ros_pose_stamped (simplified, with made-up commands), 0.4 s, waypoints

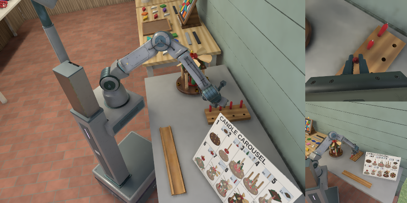R 380 -540 69, 57 -4 -82, -7 -100 0, 13. Base. Camera -538 -926 1027, 51 53 -67, 62 -78 -14
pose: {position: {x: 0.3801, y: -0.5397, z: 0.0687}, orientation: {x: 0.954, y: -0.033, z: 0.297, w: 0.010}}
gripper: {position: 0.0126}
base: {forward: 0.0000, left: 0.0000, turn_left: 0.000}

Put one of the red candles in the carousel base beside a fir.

pose: {position: {x: 0.4340, y: -0.4742, z: 0.1931}, orientation: {x: 0.945, y: -0.141, z: 0.292, w: 0.043}}
gripper: {position: 0.0000}
base: {forward: -0.0001, left: 0.0000, turn_left: 0.000}
